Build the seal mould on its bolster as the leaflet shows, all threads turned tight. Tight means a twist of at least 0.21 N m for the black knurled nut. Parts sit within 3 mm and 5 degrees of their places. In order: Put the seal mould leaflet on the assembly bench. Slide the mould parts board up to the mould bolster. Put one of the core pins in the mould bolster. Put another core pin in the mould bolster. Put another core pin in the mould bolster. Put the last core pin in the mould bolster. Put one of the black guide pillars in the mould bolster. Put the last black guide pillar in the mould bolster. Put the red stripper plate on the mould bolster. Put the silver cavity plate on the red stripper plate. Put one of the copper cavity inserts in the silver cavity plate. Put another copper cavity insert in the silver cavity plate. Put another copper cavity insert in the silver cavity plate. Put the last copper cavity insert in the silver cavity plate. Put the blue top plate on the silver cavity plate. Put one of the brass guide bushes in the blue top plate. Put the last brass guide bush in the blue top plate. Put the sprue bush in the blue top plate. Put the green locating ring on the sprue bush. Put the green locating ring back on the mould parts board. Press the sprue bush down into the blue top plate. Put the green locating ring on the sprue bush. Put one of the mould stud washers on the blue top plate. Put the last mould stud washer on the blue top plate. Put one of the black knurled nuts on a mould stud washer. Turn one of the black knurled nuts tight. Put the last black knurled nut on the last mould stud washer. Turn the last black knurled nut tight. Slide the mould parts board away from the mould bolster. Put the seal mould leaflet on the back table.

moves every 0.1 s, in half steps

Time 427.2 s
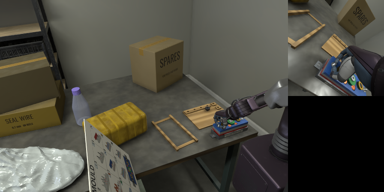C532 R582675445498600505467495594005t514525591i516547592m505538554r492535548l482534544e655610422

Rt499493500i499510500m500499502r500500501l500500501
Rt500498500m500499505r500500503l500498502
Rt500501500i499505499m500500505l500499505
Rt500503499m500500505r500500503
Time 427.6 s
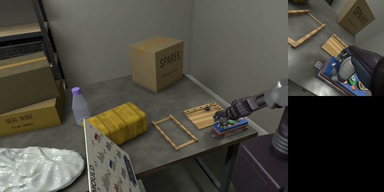C532 R582675445498600505467495594014t514520591i515557592m505537558r492535551l482533546e655610422

Rt500502500m500500504
Rr500500502
Rl501500501
Rm500500501
Rr500499501
R498496499
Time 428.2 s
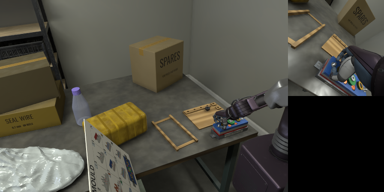C532 R582675445498600505467495594012t514522591i515557591m505537562r492535554l482533550e655610422

R498480499
R498462499r500499501
R499454497e504468487
R499460497e504470489
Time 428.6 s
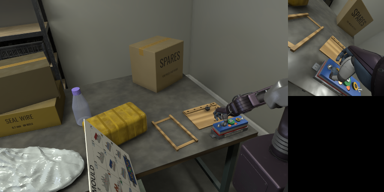C532 R582669446498600505467495594012t514522591i515557591m505537562r492534555l482533550e655606420

R499476497
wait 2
R498500499
hold
Rt500499501i500501502
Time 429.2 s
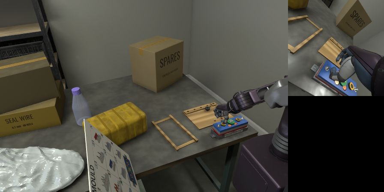C532 R582666446498600505467495594012t514522591i515557591m505537562r492534555l482533550e656604419

Rt500494507i499507509m499501510
Rt500483513i501519514m499509528
Rt500474511i504525510m499533539
Rt499474505i505520503m500550530
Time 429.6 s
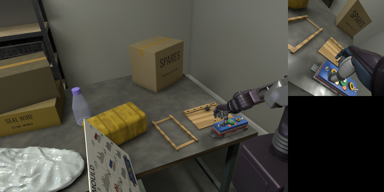C532 R582666446498600505467495594042t514506603i515577605m504546591r492534555l482533550e656604419

Ri504512499m501540514
Rt499492499i503506499m501524502
hold
hold
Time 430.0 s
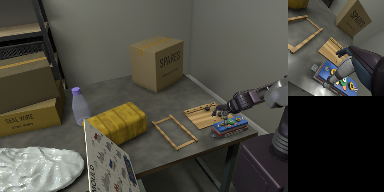C532 R582666446498600505467495594081t513489603i520589604m505588605r492534555l482533550e656604419

hold
R500490506500496500500t500501500i500499500
R504484514500490500500t500504501i500497501m500497500
R509488522501482498500t500507502i500495502m500495501
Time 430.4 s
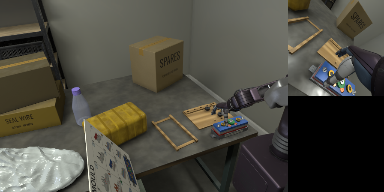C532 R582664447498600505464495593081t513491604i520588605m505589605r492534555l482533550e657603418

R511498529501476498500t500505501i500495501m500495500
R512506534498472499500t500506501m500499500
R511508535498470499500t500504500m500497500
R513508536499470497500i500502499m500496500
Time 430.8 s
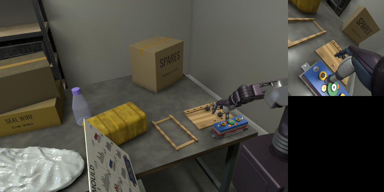C532 R585665455498600503444496583070t513499605i520580607m505583605r492534555l482533550e662606416

R513508536499470497500t499503499i500497498m500495500
R513508536500470500500m500495500
R513506536500470500500t500502500i500506498m500499500
R513506536501472498500t500509501i500503500m500494500r500500498l500500498
